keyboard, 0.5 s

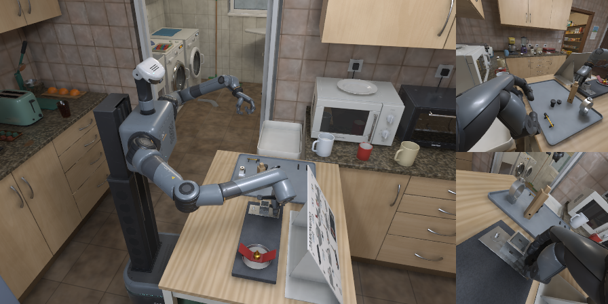R 200 953 956, 0 100 0, 12 0 99, 25, tips 18 27 123, 25 67 125, 6 69 124, -13 40 64. L 92 783 1502, -9 75 -65, -95 13 28, 12, tips 17 -26 108, 26 -66 109, 6 -44 74, -13 -40 66. Base. Camera 1005, 0 56 83, 100 0 0

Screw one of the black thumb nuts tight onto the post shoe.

R> e18 l1 x22 thumb 3 28 -12 index -1 -13 -5 middle 0 -16 -6 ring 0 0 -2 L> x1 B 0 0 -0.1
